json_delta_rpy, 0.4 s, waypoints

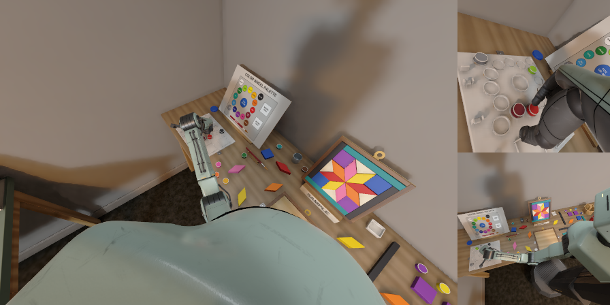R 535 461 66, 1 1 -100, 97 26 1, 29, tips 20 23 149, 20 89 150, 8 53 83, -13 49 75. Base. Camera 92 37 765, 49 29 -82, 51 -86 0

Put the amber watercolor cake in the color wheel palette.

{"arm": {"position": {"x": -88.1, "y": -135.9, "z": 8.7}, "rotation": {"roll": -0.3, "pitch": 0.4, "yaw": -5.1}, "grip": 0.23, "thumb": {"thumb_x": 0.0, "thumb_y": 0.9, "thumb_z": 0.0}, "index": {"index_x": 0.3, "index_y": -0.8, "index_z": 0.3}, "middle": {"middle_x": -0.1, "middle_y": -0.5, "middle_z": 5.6}, "ring": {"ring_x": 0.0, "ring_y": 0.2, "ring_z": 3.6}}}
